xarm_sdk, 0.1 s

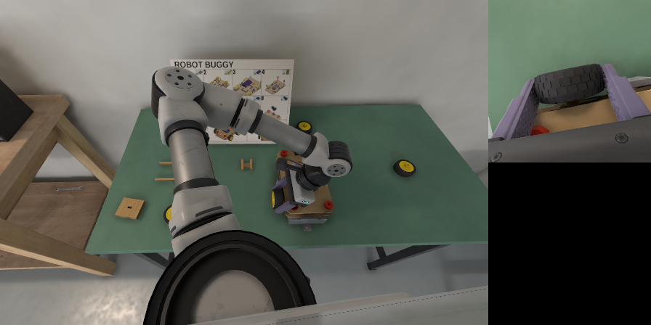R 508 -148 56, 5 45 -89, 99 -11 0, 64. Base. Head -7 54. Camera 241 -7 635, 58 -8 -81, -13 -99 0
arm.set_servo_cartesian([507.6, -148.1, 55.6, 179.9, -27.1, 83.6])
arm.set_gripper_position(491)
base.move(0.0, 0.0, 0.0)
head.move(-7.4, 54.3)

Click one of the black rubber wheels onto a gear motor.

arm.set_servo_cartesian([509.4, -156.5, 54.7, 179.6, -25.4, 83.3])
arm.set_gripper_position(414)
base.move(0.0, -0.2, 0.0)
